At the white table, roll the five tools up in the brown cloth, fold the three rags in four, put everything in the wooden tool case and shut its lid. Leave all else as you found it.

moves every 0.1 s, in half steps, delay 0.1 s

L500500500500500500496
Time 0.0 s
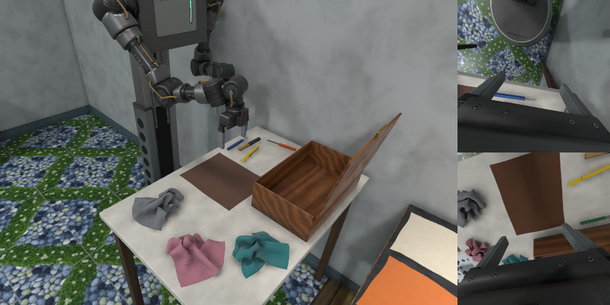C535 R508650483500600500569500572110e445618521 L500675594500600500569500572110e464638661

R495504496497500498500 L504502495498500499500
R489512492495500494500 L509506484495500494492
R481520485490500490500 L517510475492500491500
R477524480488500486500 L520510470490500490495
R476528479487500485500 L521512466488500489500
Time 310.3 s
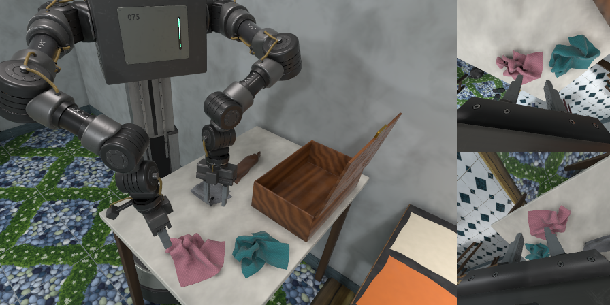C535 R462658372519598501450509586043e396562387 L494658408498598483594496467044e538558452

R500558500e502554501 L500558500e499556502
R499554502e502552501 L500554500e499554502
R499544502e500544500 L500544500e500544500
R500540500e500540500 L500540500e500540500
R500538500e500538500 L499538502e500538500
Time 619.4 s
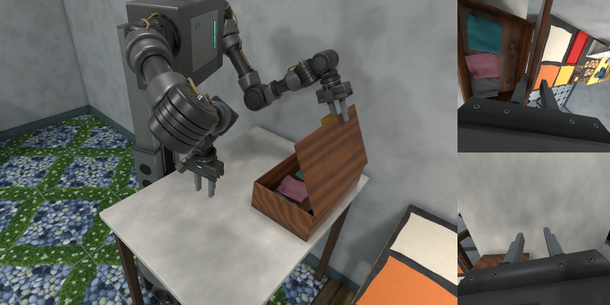C535 R486658420500600500417500555040e480563365 L605621478538586465561448441026e535624530

L492506507e493510512
L493506510498500499500
L493506510498500499500
L492504507497500498500
L492504507
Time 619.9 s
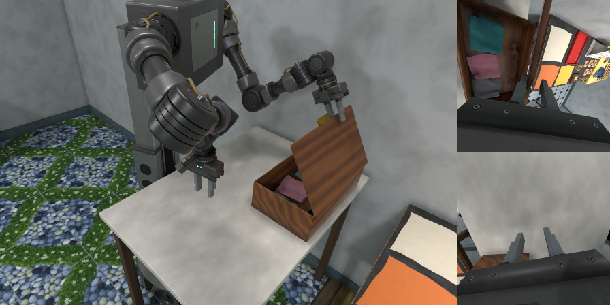C535 R486658420500600500417500555040e480563365 L602623480539584463561446442026e532627533

L492504507
L495504506
L498502503
hold
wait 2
Le507502510
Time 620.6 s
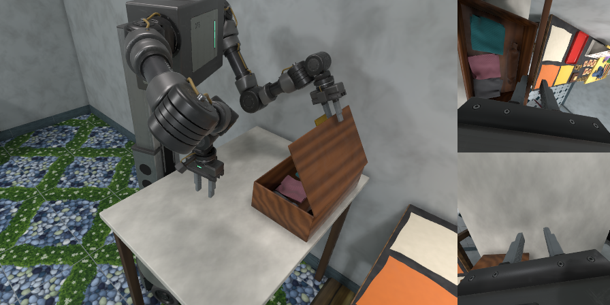C535 R486658420500600500417500555040e480563365 L601623481539584463561446442027e531628534

hold
L500500500498500499500e511504516
L496502499497500498500
L491504498498500496500
L488504499498500496500
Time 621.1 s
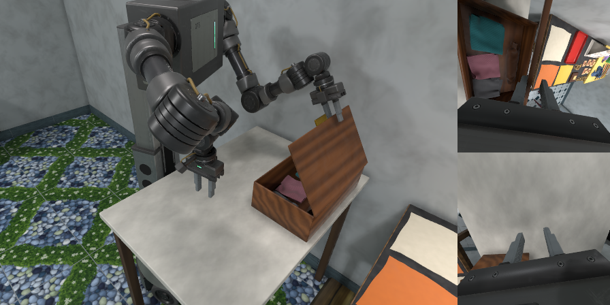C535 R486658420500600500417500555040e480563365 L601623481540583462560445442026e533629537

L488504499496502495500
L488504499
L488506499497500498500
L490504500497500498500
L489504502495500496500
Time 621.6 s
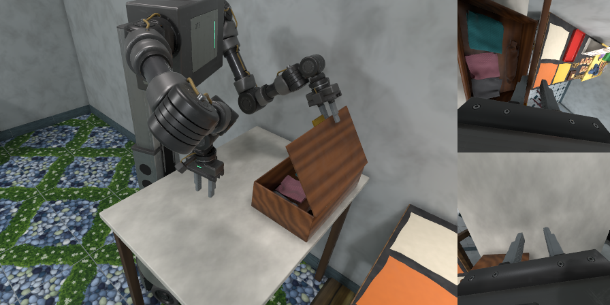C535 R486658420500600500417500555040e480563365 L598625480542581460558441444027e529632539

L489504502
L488504499497500498500
L490504500498500496500
L488506499496500495500
L490506500
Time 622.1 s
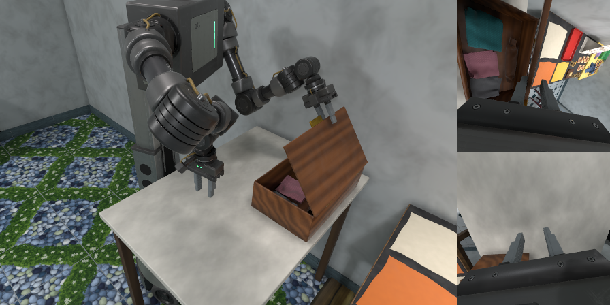C535 R486658420500600500417500555040e480563365 L596626480544579458557439445027e526634540

L490504500497500498500
L490504500497500498500
L488506499495500496500
L488506499495500496500
L490506500
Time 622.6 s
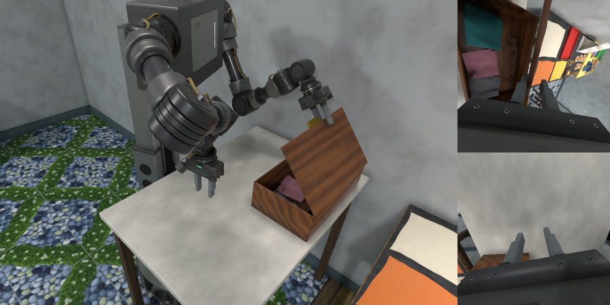C535 R486658420500600500417500555040e480563365 L593627480547576455555435447027e522637543

L490506500497500498500
L490504500498500496500
L488504499496500495500
L488504499
L488506499497500498500
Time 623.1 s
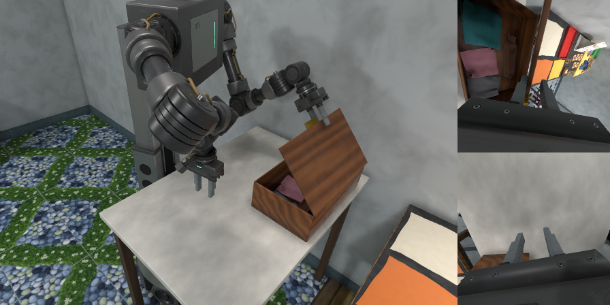C535 R486658420500600500417500555040e480563365 L591628480549574453553432449027e520638546

L490504500497500498500
L490506500495500496500
L490504500
L488506499497500498500
L488504499498500496500
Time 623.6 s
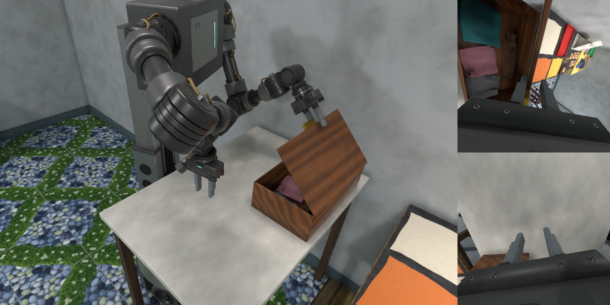C535 R486658420500600500417500555040e480563365 L588630480551571451551429451027e517641549

L488506499496500495500
L490506500
L490506500497500498500
L490504500497500498500
L490506500497500498500
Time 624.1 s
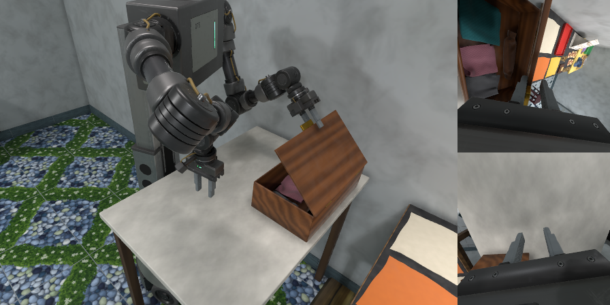C535 R486658420500600500417500555040e480563365 L586631480553568450549427452027e516642553

L490506497497500498500
L488506499497500498500
L489506502497500498500
L489504504497500498500
L491504506498500496500
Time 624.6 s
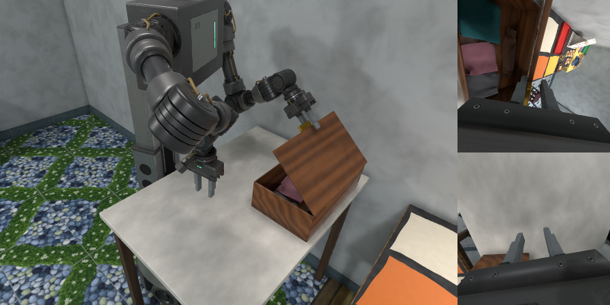C535 R486658420500600500417500555040e480563365 L583633480554566448547425455027e515643558

L491504506
L492506507498500499500
L492504507498500499500
L491506506497500498500
L490504507
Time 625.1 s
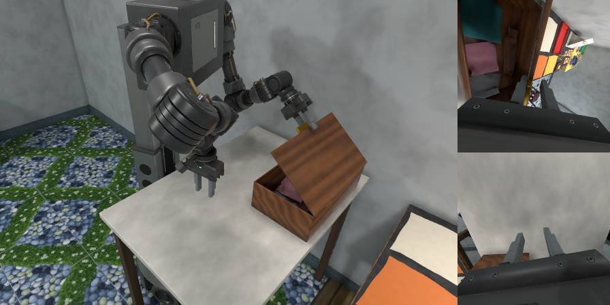C535 R486658420500600500417500555040e480563365 L581634482556564447546423456027e515644565

L490506507498502499500
L492506507498500499500
L491506506498500499500
L492506507498500496500
L492506507e499500522
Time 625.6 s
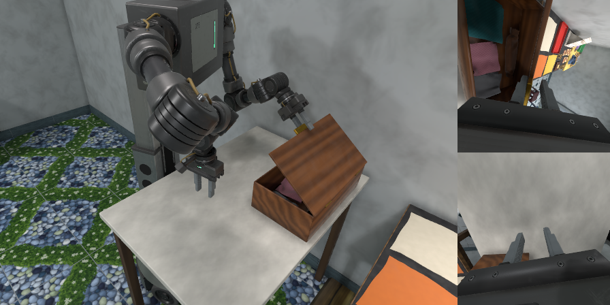C535 R486658420500600500417500555040e480563365 L578636483557562445544421457027e515645570

L492506507e500500520
L491504506498500499500e499500517
L492506507
L492508507498500499500
L494508508
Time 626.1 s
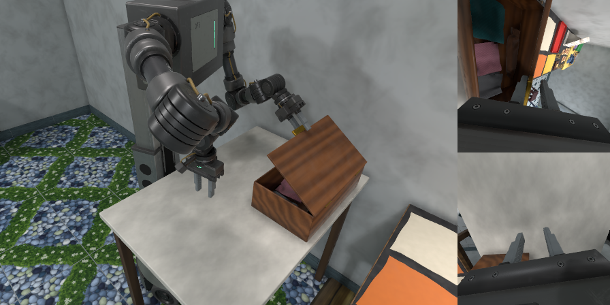C535 R486658420500600500417500555040e480563365 L577637484558560445543420458027e516644574

L492508507498500499500
L494508505
L494508505
L494508505498500499500e510496520
L492508507
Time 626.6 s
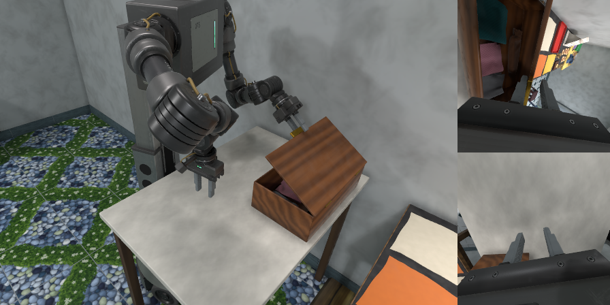C535 R486658420500600500417500555040e480563365 L575639486558559444543419459027e516644578

L494508508
L492508507
L492508507500500497500
L494508505
L495508506
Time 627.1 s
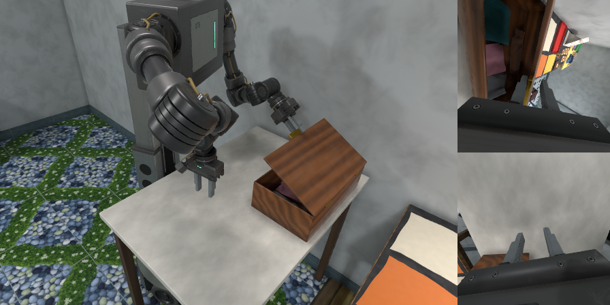C535 R486658420500600500417500555040e480563365 L574641488559558444542419460027e517644583

L495508506
L495508506498500499500
hold
hold
hold
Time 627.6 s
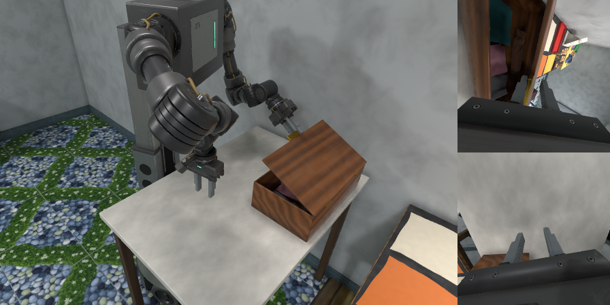C535 R486658420500600500417500555040e480563365 L572643489559557443541418460027e515644585

L499500502
L498504503
L495508504
L494510505
L494510505
L495510504
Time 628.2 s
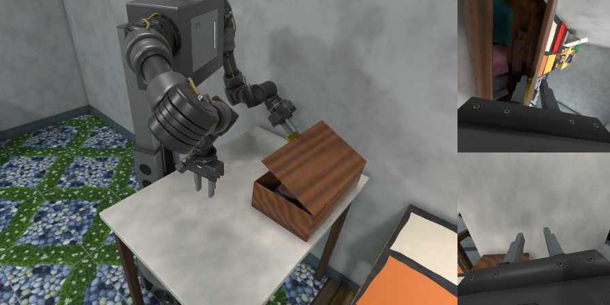C535 R486658420500600500417500555040e480563365 L572645489559557443541418460027e514644586

L496510502
L496510502
L495510504497500500500
L495510504
L496512505
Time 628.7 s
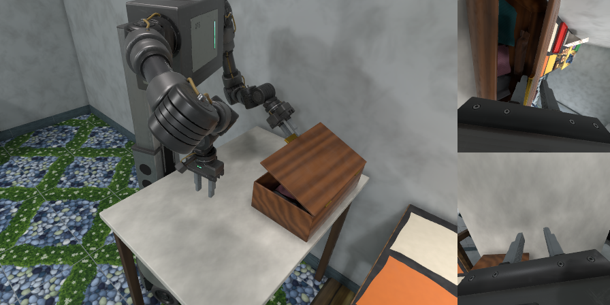C535 R486658420500600500417500555040e480563365 L571647490559557443541418461027e513644588

L498510503
L496512505
L498510503500500497500
L498512503
L498510503
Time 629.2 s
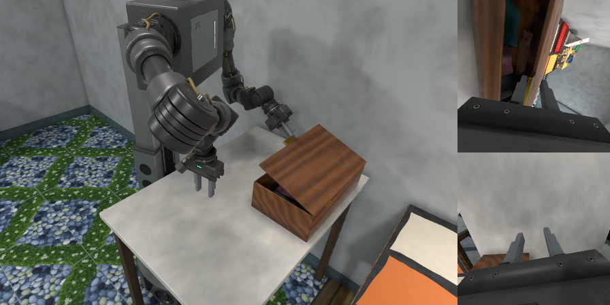C535 R486658420500600500417500555040e480563365 L570650491559556442541417461027e511644590

L496510505
L496510505
L496512502
L496512502498500499500
L496510502
